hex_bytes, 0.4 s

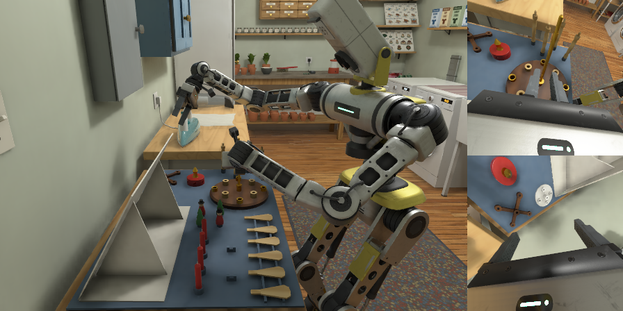R -210 297 1194, -38 80 -47, -2 -51 -86, 110. L 18 416 1013, -1 50 87, 100 0 1, 21. Base. Camera 562, 0 35 94, 100 0 0

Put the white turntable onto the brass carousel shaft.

693B6DAD2A3371D68F000800800800800800800CF7800800800
